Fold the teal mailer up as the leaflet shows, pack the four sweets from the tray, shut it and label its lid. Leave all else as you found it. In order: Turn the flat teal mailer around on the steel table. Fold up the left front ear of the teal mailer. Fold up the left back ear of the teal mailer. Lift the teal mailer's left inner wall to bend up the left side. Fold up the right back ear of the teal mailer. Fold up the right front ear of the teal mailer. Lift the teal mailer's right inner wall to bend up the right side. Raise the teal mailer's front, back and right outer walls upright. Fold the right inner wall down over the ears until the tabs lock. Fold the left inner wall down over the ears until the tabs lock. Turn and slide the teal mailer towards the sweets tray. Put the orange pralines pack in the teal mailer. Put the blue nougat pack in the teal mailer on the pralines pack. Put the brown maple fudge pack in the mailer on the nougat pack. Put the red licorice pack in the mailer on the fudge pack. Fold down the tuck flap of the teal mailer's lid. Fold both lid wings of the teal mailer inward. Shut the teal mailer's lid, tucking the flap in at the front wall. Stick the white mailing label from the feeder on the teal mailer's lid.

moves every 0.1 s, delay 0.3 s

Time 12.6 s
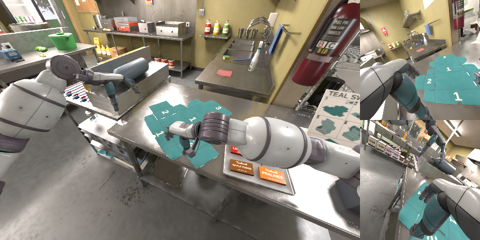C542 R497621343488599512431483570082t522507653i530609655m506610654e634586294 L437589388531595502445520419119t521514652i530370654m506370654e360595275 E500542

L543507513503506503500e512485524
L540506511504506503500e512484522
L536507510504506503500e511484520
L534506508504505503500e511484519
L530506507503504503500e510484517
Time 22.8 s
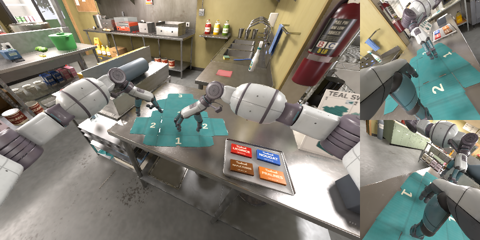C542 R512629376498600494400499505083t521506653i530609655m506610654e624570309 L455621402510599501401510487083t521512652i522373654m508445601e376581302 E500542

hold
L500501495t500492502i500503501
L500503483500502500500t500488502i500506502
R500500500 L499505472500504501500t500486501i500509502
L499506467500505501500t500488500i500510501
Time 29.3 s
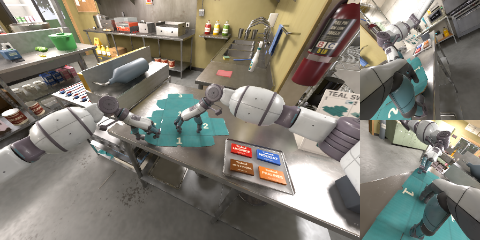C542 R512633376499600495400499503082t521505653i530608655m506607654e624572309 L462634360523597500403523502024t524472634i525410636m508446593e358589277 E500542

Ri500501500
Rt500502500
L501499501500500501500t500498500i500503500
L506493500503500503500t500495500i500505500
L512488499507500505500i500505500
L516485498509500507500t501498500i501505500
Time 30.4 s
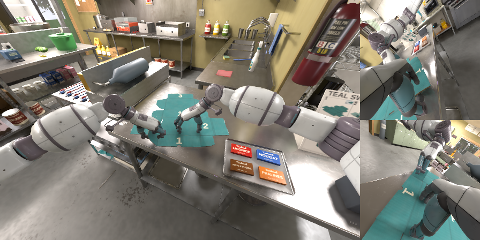C542 R512633376499600495400499503082t521505653i530608655m506607653e624572309 L468629360513599511401513504019t524471634i526417636m508446593e358587279 E500542

L520504501509496515500i500505500
L520506501509495515500i500505500e521497525
L521509501508495515500i501505500
L518510501508496513500i501505500
L506505501i501505500
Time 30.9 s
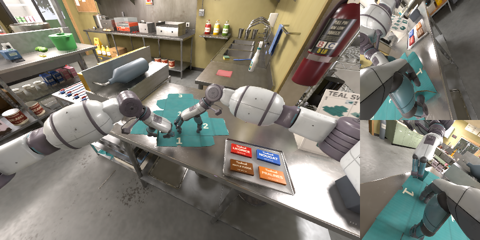C542 R512633376499600495400499503082t521505653i530608655m506607653e624572309 L478628360488595528401488499017t525473633i527425636m508446593e365585289 E500542

L493498500502500500500i500505500
L486494500500501496500t500495499i500504497m500500499
L485495499500502495500t501488497i502508494m501500496
L486496499499502495500t502483495i503512491
L486496499499502496500t501485495i502511493m500500496
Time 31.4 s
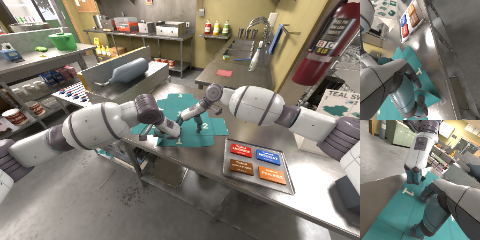C542 R512633376499600495400499503082t521505653i530608655m506607653e623572309 L482629361472589537404473491013t524473633i528433636m508446593e371585296 E500542

L486497500500502496500t501486496i502511496m500500496
L485498500500502495500t501485495i502513495m500500496
L484499501499502495500t501484494i502514493m500500496
L484501502499501496500t502482492i503514491m500500496
L490502502m500500496
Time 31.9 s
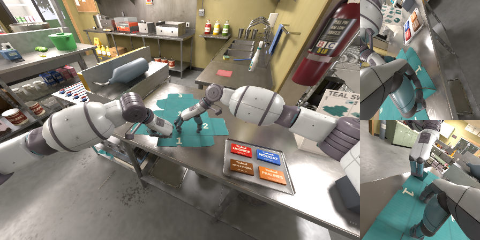C542 R512633376499600495400499503082t521505653i530608655m506607653e624572309 L475626360480591537402481495000t525460631i529441630m509446587e363583288 E500542

L496502502500500499500t501481490m500500496
hold
L498501504498500501500m500499498
L498496511492500501500
L499492519486500502500
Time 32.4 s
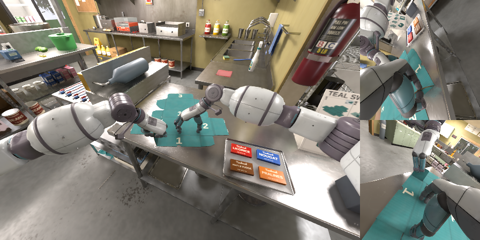C542 R512633376499600495400499503082t521505653i530608655m506607654e624572309 L471625360487592537401488497000t525461634i529441632m509445581e358581282 E500542

L500490524483500502500
R501508499 L500491525482500502500
R501508497 L500493525482499501500e526492530
L501495526483499501500
R502508496 L501498526483500502500
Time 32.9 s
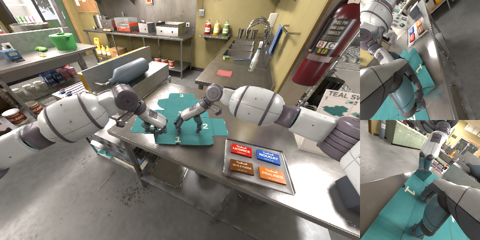C542 R512632376499600495400499503081t522507653i530608655m505609654e624572309 L470623364487597522401487500000t524461634i529441633m509444579e363580290 E500542

L501501526482500502500
R501509497 L501504526482499502500
R501509496t500499500 L501510525482499502500
R500509496 L500516525482500502500
R500509496 L500520522484500502500
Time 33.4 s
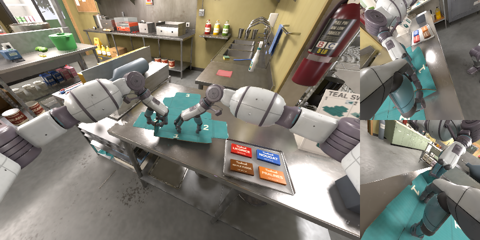C542 R512633376498600495400498504081t522508653i527610654m506609654e625572309 L470622375487599491401487504000t524460633i529441633m509444579e377578305 E500542

L500519514490500502500t502482492i502513493
hold
hold
hold
hold
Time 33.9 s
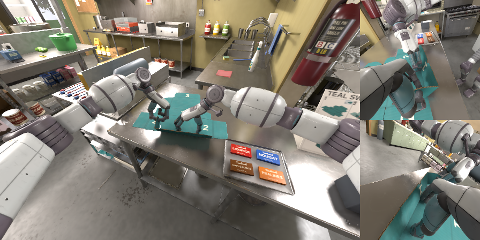C542 R512632375496600495400497505081t522508653i526611654m506609654e625573308 L471624385486593465401488507000t525460631i529440632m509444579e394578316 E500542

hold
R501507497499498503500 L499508500499502501500
R502504497500498507500 L501507501498503500500
R502505497500497506500 L502509501497503501500
L501512501497501501500
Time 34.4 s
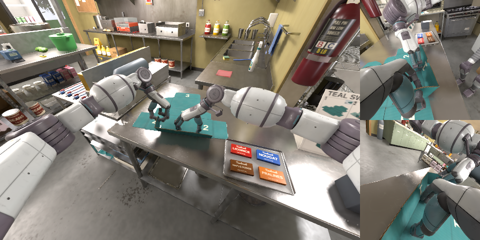C542 R512632376497600495400497505081t522508653i526610654m506609654e625573308 L471624385486593465401487507000t525460631i529440632m509444579e395578317 E500542

L499515500498500501500
R499507498 L497518499498499501500
L497521498497497502500e498505498
Re501501499 L497524497497496502500
R499507499499499501500 L496519498498497501500
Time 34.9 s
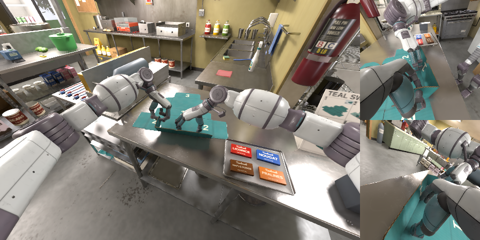C542 R513632375491599496400491504080t522508653i527609654m506609654e627575306 L472624385485591462401488510000t525460631i529440632m509444579e398578318 E500542

hold
R500507499 Lt503484495i503515490
hold
R500507499500499500500
R498509499499498497500 L499507499499501501500
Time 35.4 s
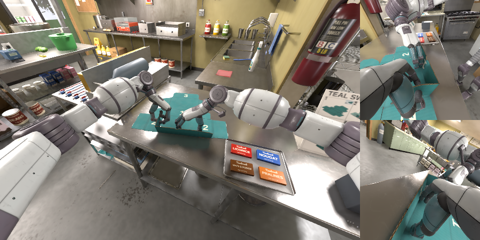C542 R513632375491599495400491504080t522508653i529608654m506609654e627574306 L472628385486590459401488507000t523459630i529440633m509444579e398579318 E500542

R498510498499498494500 L500505498499503501500
R498509498499497495500 L499508497
R499508497500496498500 L498511497499502501500
L497513496498500501500
R500507497499497499500 L497515495
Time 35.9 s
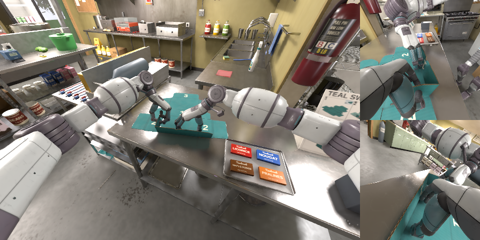C542 R513632375495600495400495503080t522508653i527609654m506609654e626573308 L472628384485590459401488509000t523459631i529440634m509444579e398579318 E500542

R500507497499496499500 L496516495499498501500
L496517495499497501500
L496516496
R500507499
hold
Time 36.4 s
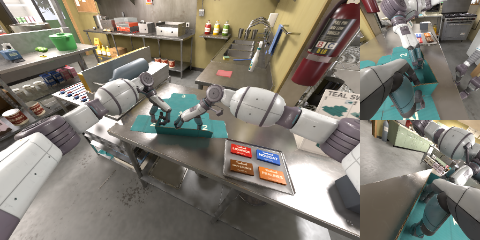C542 R512632374497600495400497499080t522509653i527609654m506609654e624573309 L472629383485589457401488509000t523459630i529440634m509444579e398580317 E500542

hold
L499507500t502492497i502508495
L500501502500500500500t500499500i500501500
L501498504t500501500i500499500
L499494506
L491480511t500501500i500499500
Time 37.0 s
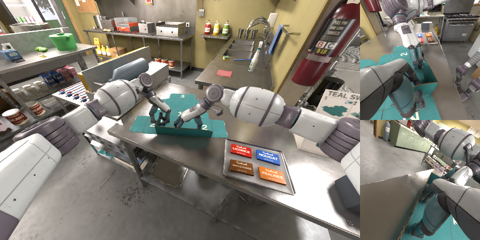C542 R512632374498600495400498499080t522509653i528609654m506609654e624573309 L472630382486589456401488507000t523459630i529440634m509444578e398580317 E500542

R501507499500499501500 L481468514501500500500t500501500
L478472516506501496500t500505500i499495501m500500501
R501505501 L480488514511501492500t500509502i498487501m500501506e480494492
R500500512504502501500 L481498515514501490500t501510502i498481501m500502509
R500494524509505500500 L481500517514501490500t501510502i498482500m500502509
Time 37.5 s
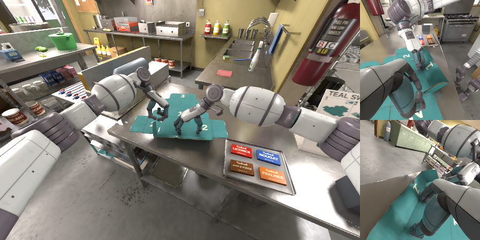C542 R512632374498600495400498498080t522508653i529608654m506609654e624572309 L468621386487589457401488507000t523461631i529438634m509444579e398576318 E500542

R499494535513508500500i500501500e499493503 L484504520514501490500t498511507i498485500m500500507
R498497540516510500500e498493504 L488507523514500491500t498508507i499490500m500499505
R498501541516510499500 L493513533512498495500t499504504i499495500
R498502538515509499500 L499517542511496498500t501500499
R498508528511507499500 L504520547510496499500t502498497
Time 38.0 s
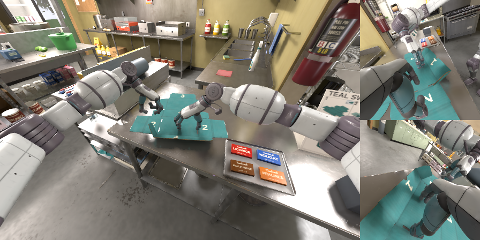C542 R512631382499600506400498504081t522507653i530609655m506609654e624571309 L459618395501598479400503508024t524475635i526416635m509447589e388576313 E500542

R499515515507504500500 L505520545508496500500t501498496
R500512505 L504513529506497501500t501498496e520496511
Rt499501500 L502505511503499501500t500498497e506496504
R501509501 L500502502t500497498
Ri501499500
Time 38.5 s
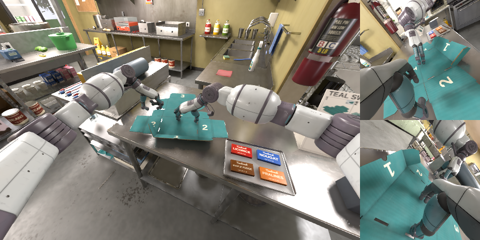C542 R511632399502597526402498517083t522506653i530609654m506609654e621571311 L458626417508600497400508503029t524478636i525411635m509446592e398577318 E500542

Lt500498500
hold
Rt499502500 Lm500500501
L500503502
hold
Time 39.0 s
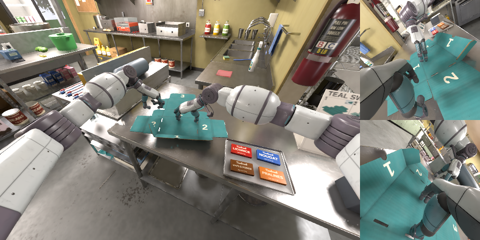C542 R511632400503596527402498518083t522506653i530609654m506609654e621571311 L459627420507600500400507503025t524474633i525411635m509446592e400577319 E500542

Rt499503501i501499501 L501502502
hold
hold
L499514503500499500500
L498526505
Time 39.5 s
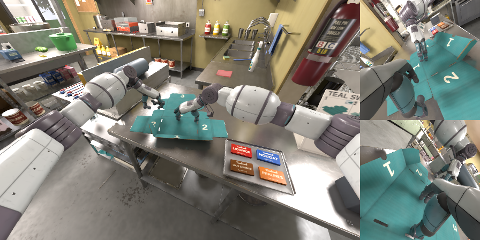C542 R511632400502596528402497518083t522506653i530609655m506609654e621571311 L459628420507600500400507503025t524473633i525411635m509446593e400577319 E500542

Rt499503500 L499530504
L500522503500499500500
L503512501
L506505500
Ri500499499 L509503500
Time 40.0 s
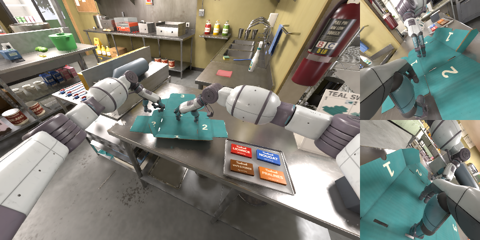C542 R511632400502596528402497518082t521506654i530609655m506609654e621571311 L458636421507600500400507502025t524473633i525411635m509446593e403580319 E500542

Rt499503499 L509503501i500499501
hold
Rt500504499i501500500 L505503501
Rt501504500
Ri501501501 Lt501498499i500498501
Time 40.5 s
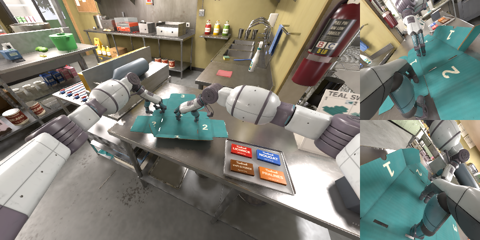C542 R511633400503596528402497518082t520506653i529608654m506609654e622571312 L461638421507600500400507501026t524475634i525411635m509446593e404581319 E500542

Rt501504501
Rt502504501i501501501 Lt500497499i499498501
R500501502500500500500 L500502502t500497499
Rt502503501
R500502501 L501502501t501497499
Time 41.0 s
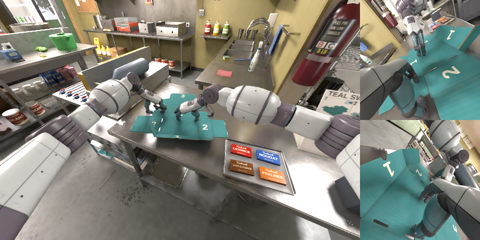C542 R511632400502596528402497518081t520507653i530608655m506609654e622571311 L461638421507600500400507501026t524475634i525411635m509446593e404581319 E500542

Lt501497499
Rt501500500
Ri499500499
R500506499 L502502499
R500510498t501499500 L504503498
R500511498499499500500 L504504497t501497499
